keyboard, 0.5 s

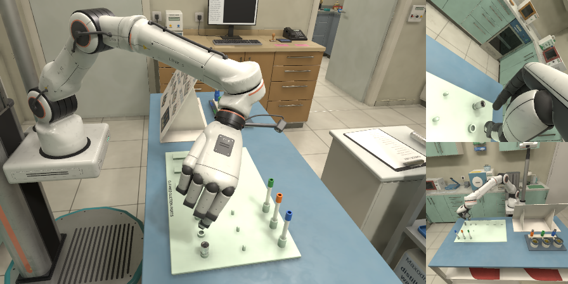R 1 444 435, -28 96 -2, -14 -6 -99, 13, tips 21 42 176, 22 91 178, 9 62 105, -14 57 94, -30 55 84. Base. Camera 541, 2 52 86, 100 -4 0

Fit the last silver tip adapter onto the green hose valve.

> a2 f26 s38 e3
